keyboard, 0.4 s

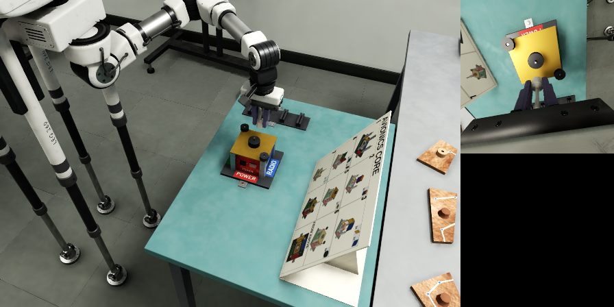R 85 726 814, 1 100 1, -92 1 40, 21. Base. Camera 884, 0 73 69, 100 1 0

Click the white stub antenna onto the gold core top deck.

> a14 f5 s24 x21
